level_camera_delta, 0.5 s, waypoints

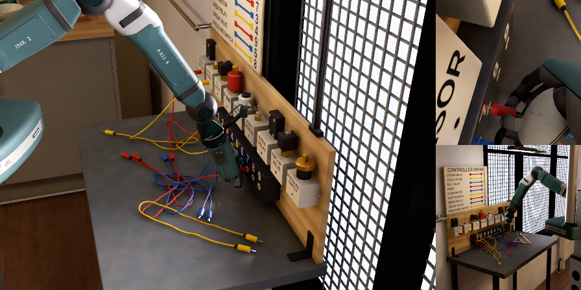R 52 758 1177, 32 68 66, 9 67 -73, 0, tips 15 37 105, 19 57 107, 6 44 63. Base. Camera 808, 0 50 87, 100 0 0

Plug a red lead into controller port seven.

R509499503500499499500t505517489i504483490m500500500 B500500500
